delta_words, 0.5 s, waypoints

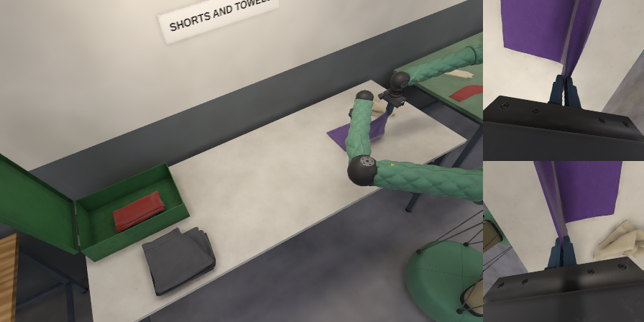R 714 1107 1263, -1 100 0, -46 0 89, 3. L 514 1129 1165, 0 100 0, 45 0 -89, 6. Base. Camera 1317, -8 75 66, 99 11 0

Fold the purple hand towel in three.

R right 23 down 53 near 44 tipright 1 close 3 L right 22 down 52 near 44 ccw 1 open 1 B500500500
